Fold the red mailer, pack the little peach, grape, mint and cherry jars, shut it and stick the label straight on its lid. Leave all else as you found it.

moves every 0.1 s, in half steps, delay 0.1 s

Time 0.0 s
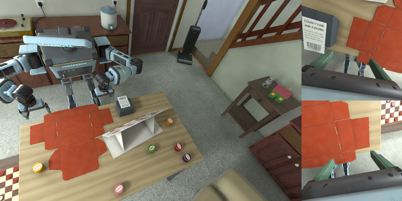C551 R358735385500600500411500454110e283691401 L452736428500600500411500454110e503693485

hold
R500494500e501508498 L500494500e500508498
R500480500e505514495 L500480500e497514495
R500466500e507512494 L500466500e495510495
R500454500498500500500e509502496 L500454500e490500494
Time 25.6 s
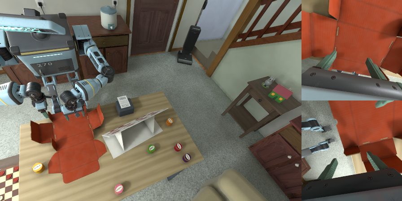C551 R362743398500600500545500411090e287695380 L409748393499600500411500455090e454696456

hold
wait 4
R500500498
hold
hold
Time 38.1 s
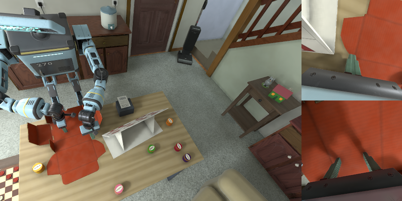C551 R390767384501600501545500411068e312705386 L443757363510598481412500453000e444697449

L480466534493500498500
L472468544491500496500
R495524497 L466476554491500496500
L461490559491500496500
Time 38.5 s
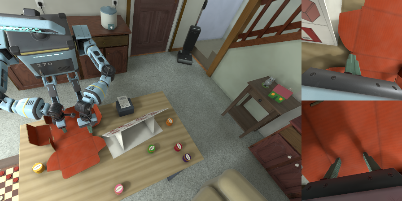C551 R389767383501600500546500411068e312704385 L437748372515595473412500452000e458694458

R500524500 L460508562493500498500
L461526559498502499500e523512527
R502524501 L471540542502502501500e510514516
L483548523
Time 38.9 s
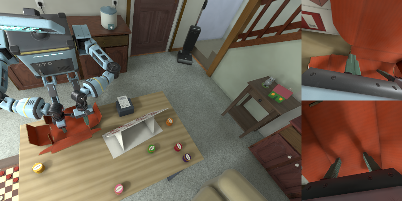C551 R389767383500600500546500411068e313704385 L430746383519592466412500452000e464693465

hold
hold
hold
hold
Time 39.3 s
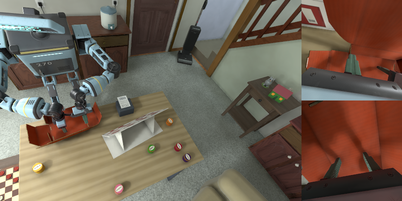C551 R389767383500600500546500411068e313704386 L429746384518593467412500452000e464694465

R502526501 L501538504505494503500
L497534513504488501500
R502528501 L490534519505492503500
L487534522
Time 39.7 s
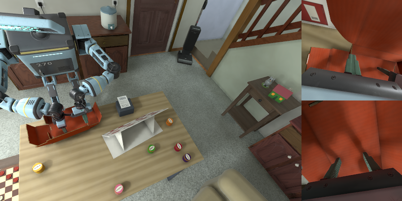C551 R389767383500600500546500411068e313704385 L428747386521592468415500447000e464695465

L489536521
L490536519
L490536517
L491536515
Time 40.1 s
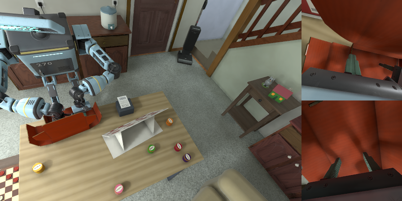C551 R389767383500600500546500411068e313704385 L426750390521592467416500446000e465696466

L494532508
hold
hold
hold
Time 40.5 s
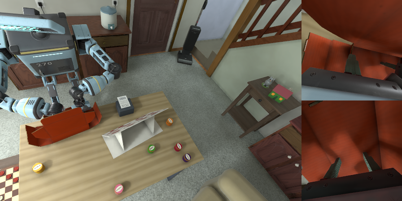C551 R389767383500600500546500411068e313704385 L425751392521592467416500446000e465697467

hold
R502482501
R500438502
R490406502497500497500
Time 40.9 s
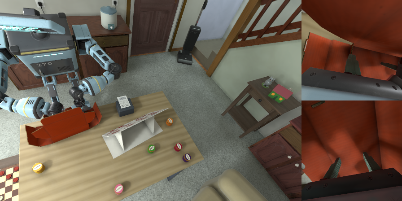C551 R389763384499600500545500411068e313703385 L425751392521592468416500446000e465697467

R472412511493498496500
R444444522488494493500
R422476534483492490500e409486484
R409488539481490488500
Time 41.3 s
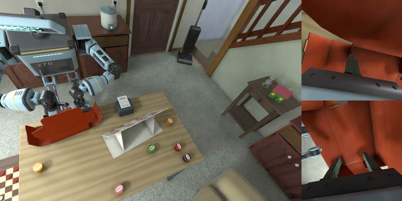C551 R380748388505600493548491413068e304696381 L425751392520592468416500447000e465697467

R410494535481492490500
R420512512481494490500
R439526486484496492500
R475516467496498499500
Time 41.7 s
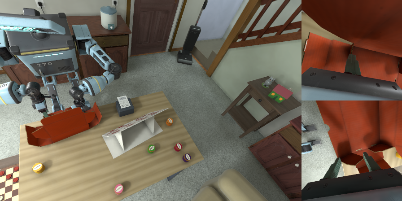C551 R362748392514597478551474418068e282695380 L425751392520592468416500446000e465697467

R508496459507498504500
R527488458512500507500
R529494458512500507500
R528502454510500508500
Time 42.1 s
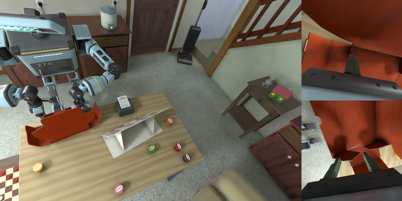C551 R363747384511598483552479417068e280695380 L425751392520592468416500446000e465697467

R528510454510500508500
R530520453515500509500e543498498
R530528453517500510500e549500498
R522536466515502509500
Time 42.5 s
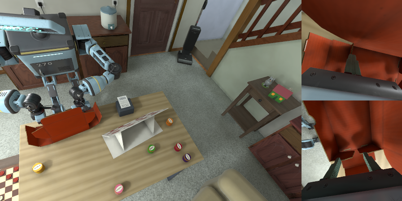C551 R370748374504600495554494416068e291693379 L425751392520592468416500446000e465697467

R514538480512502507500
R504532493
hold
hold
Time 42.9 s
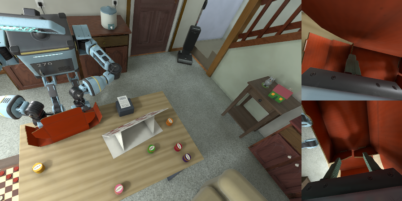C551 R372750371500600500553500415068e295694380 L425751392520592468416500446000e465697467

hold
hold
R500526502500500500490
hold
hold
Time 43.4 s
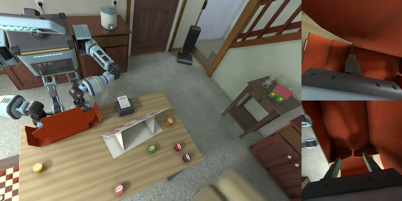C551 R372750371500600501553501415066e295694380 L425751392520592468416500446000e465697467

R501524498
L500502500e500492498
L502458501e506470499
L516422515508500506500e519456512
